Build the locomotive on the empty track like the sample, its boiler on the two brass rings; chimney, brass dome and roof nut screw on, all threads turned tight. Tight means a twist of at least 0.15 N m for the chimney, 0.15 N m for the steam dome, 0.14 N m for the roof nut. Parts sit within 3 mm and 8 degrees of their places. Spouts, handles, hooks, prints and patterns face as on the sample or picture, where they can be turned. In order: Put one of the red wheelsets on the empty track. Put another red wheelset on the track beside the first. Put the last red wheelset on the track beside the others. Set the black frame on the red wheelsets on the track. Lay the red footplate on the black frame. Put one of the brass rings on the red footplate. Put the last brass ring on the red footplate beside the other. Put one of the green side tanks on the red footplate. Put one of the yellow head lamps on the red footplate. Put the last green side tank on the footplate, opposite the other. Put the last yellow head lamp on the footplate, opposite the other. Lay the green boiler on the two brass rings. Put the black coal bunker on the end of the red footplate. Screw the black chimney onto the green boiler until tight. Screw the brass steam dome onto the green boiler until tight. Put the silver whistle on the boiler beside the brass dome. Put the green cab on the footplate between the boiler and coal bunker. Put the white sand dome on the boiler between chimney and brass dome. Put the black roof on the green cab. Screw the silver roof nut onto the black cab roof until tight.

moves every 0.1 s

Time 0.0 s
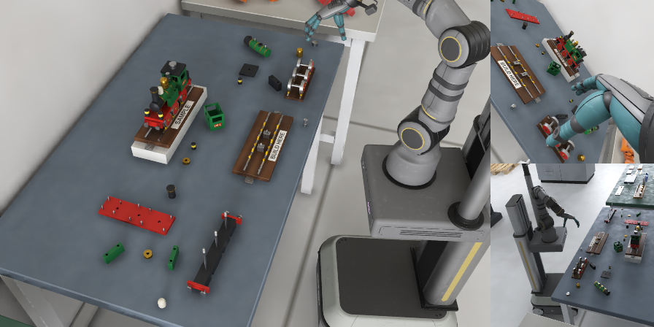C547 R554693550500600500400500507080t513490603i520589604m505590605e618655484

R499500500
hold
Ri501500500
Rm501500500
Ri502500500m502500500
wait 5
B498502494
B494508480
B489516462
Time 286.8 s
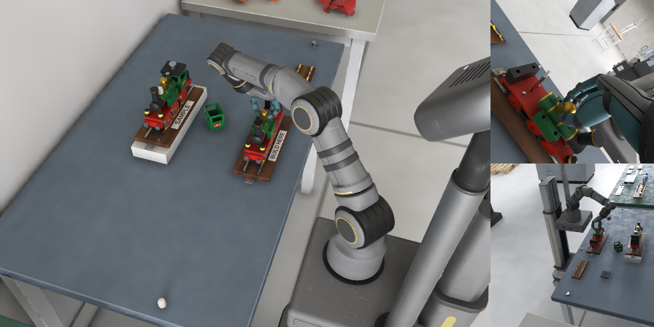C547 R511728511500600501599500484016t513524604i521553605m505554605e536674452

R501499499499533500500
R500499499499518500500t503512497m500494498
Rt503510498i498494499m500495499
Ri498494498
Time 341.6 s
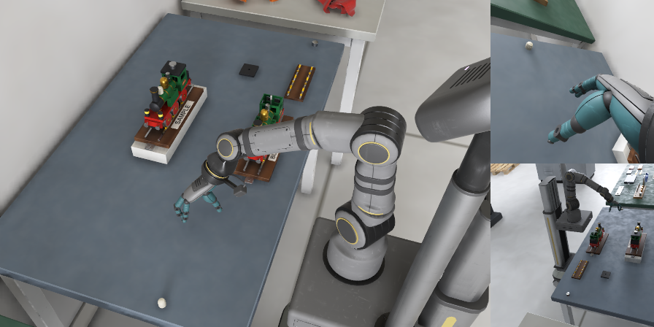C547 R471736431508600501403508479075t512495605i520582606m505584605e557655413

R469514433499487504500
R469514433499487504500
R468514432499487505500e468508523
R468514433498488504500
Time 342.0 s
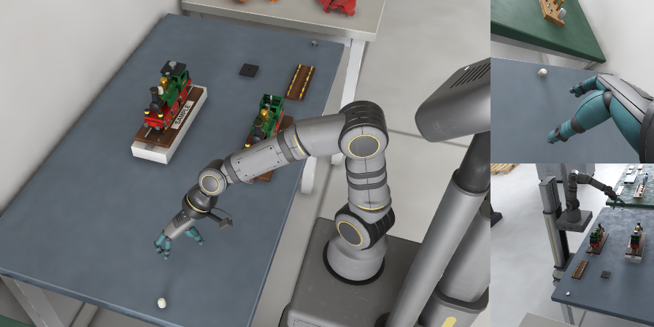C547 R459741407504600501407504464075t512495605i520582606m505584605e550656419

R469516435498490504500
R472519441499493503500
R480524456499496502500
R488526474
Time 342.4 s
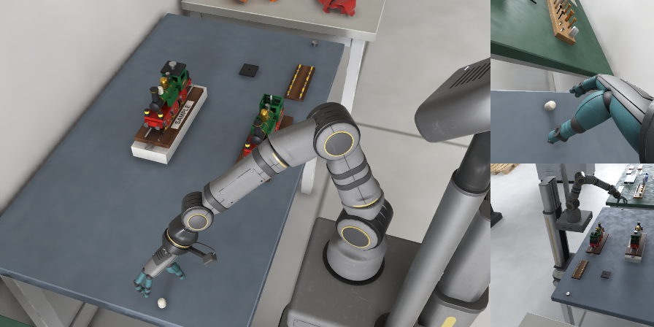C547 R450747388501600500410501456075t512495605i520582606m505584605e537660421

R495520489
R498511497
hold
hold
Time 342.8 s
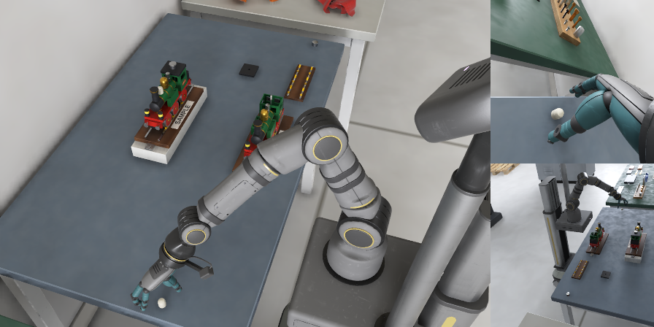C547 R449752385500600500410500455075t512495605i520582606m505584605e533662421

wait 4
R500499502
hold
hold
hold
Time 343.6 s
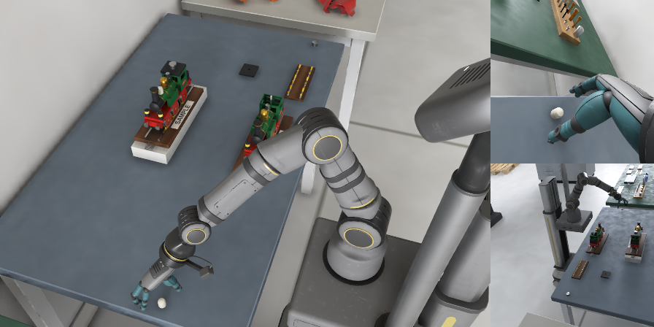C547 R449752385500600500410500455075t512495605i520582606m505584605e533662421

hold
R500501501t500505500i500500499m500495500
R500502501t500510500i500494499m500489500
R500504501t500511500m500488500
R501505500t500510499i501496498m500488500
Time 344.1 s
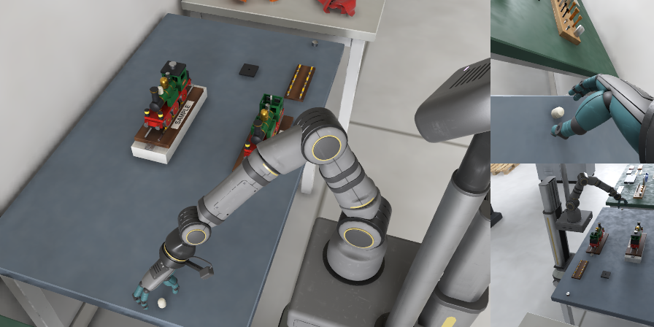C547 R449753385500600500410500455057t513505605i519576606m505573605e533662421

R501506500t500510500i501494499m500488500
R500506500t500510500i500489500m500488500
R500506501t500510500i500488500m500495500
R500506501t500503500i500489500m500496500
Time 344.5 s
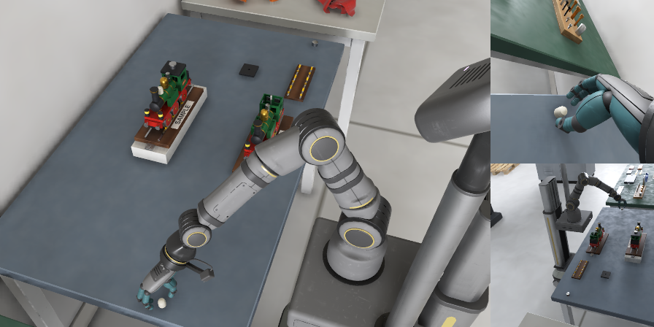C547 R449755385500600500411500455034t513516605i520565606m505562605e532663421

R500506501t500503500i500495500
R500506501i500499500m500497500
R500505501t501509498i499497499m500495498
R500504501t500502500i500498500m500499500
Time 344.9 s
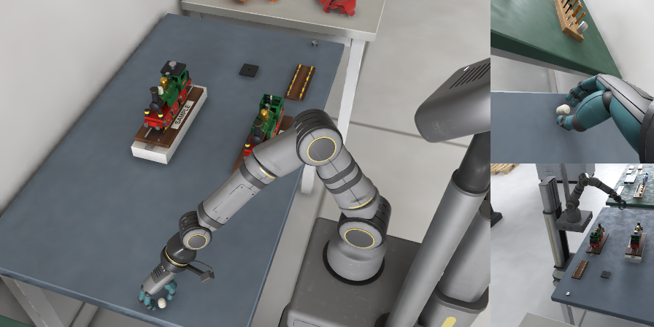C547 R449756385500600500410500455025t513521604i520560605m505557604e531664421

R500503500i500499500m500501500
R500503500
R500503500m500502500
R500503501
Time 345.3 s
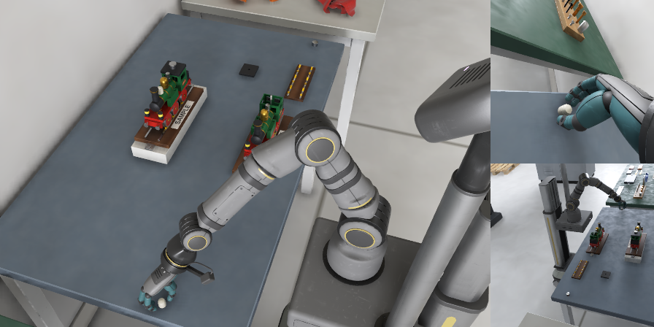C547 R449758385500600500410500455027t513519605i520560605m505559605e530664421

R500503501
hold
hold
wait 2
R500501501t500506500i500495500m500496500
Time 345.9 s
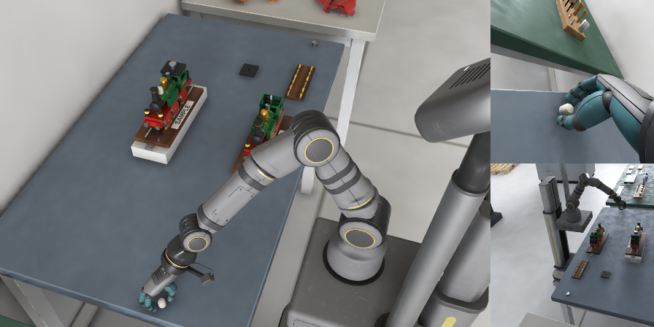C547 R449758385500600500410500455028t513519605i520560605m505560605e530664421

hold
R500501501t500506500i500495500m500495500
Rt500505500i500495500m500495500
Rt500505500i500495500m500495500
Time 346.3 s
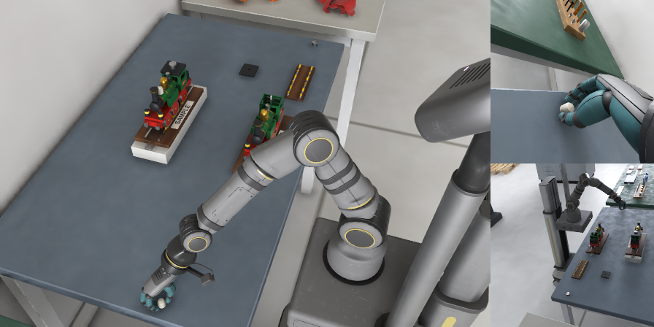C547 R449759385500600500410500455016t513526605i520554605m505554605e530664421

R500500501t500505500i500495500m500495500
Rt500502499i500499500m501500500
Rt500506498i499498499m500499499
Rt501511496i499496498m500497498
